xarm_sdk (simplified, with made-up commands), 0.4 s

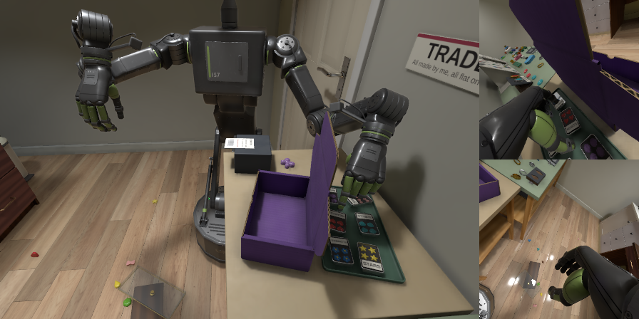R 500 -237 214, -24 0 -97, 97 0 -24, 36, tips 15 21 124, 21 72 125, 4 72 125, -12 73 122, -28 75 109. L 576 368 95, -3 -11 -99, -95 30 -1, 56, tips 15 1 124, 15 -95 125, 6 -44 74, -10 -40 66, -22 -39 60. Base. Camera 1027 172 481, -82 -11 -56, -13 99 0
right.set_servo_cartesian([500.2, -236.6, 213.8, -166.0, -0.1, 90.0])
right.set_gripper_position(317)
right.move_thumb(14.9, 21.3, 124.5)
right.move_index(21.0, 71.8, 125.3)
right.move_middle(4.1, 72.5, 125.5)
right.move_ring(-12.4, 73.0, 121.7)
right.move_little(-27.6, 74.9, 109.1)
left.set_servo_cartesian([576.5, 368.2, 94.6, -179.6, -6.8, -107.6])
left.set_gripper_position(492)
left.move_thumb(15.2, 1.3, 124.3)
left.move_index(14.9, -94.9, 125.5)
left.move_middle(6.4, -43.7, 74.4)
left.move_ring(-9.8, -40.4, 66.1)
left.move_little(-21.6, -38.7, 59.5)
base.move(0.0, 0.0, 0.0)

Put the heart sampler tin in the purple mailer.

right.set_servo_cartesian([500.3, -236.4, 213.8, -166.0, -0.1, 90.0])
right.set_gripper_position(320)
right.move_thumb(14.7, 21.2, 124.9)
right.move_index(20.9, 72.0, 125.3)
right.move_middle(4.1, 72.7, 125.5)
right.move_ring(-12.4, 72.4, 121.7)
right.move_little(-27.5, 75.1, 109.1)
left.set_servo_cartesian([597.9, 368.6, 63.0, -179.7, -10.2, -116.1])
left.set_gripper_position(491)
left.move_index(14.9, -94.0, 125.5)
left.move_middle(6.4, -43.7, 74.3)
left.move_ring(-10.0, -40.4, 66.6)
left.move_little(-21.4, -38.8, 59.9)
base.move(0.2, -0.1, 0.0)
